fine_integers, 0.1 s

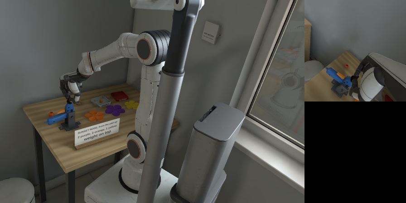R 580 -90 155, -1 -1 -100, 99 -13 -1, 1, tips 24 50 153, 26 81 156, 9 65 89, -15 61 80, -31 59 72. Base. Camera -293 641 859, 42 -75 -50, -81 -56 16
58020,-8987,15456,23612,20707,-154,146,2428,5014,15345,2574,8125,15591,933,6454,8882,-1450,6058,7976,-3107,5899,7225,0,0,0

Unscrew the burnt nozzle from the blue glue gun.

57985,-8876,15197,22209,22336,-16,0,2627,6339,14754,2842,6719,14879,937,6400,8940,-1475,6028,8019,-3033,5856,7255,-10,15,2
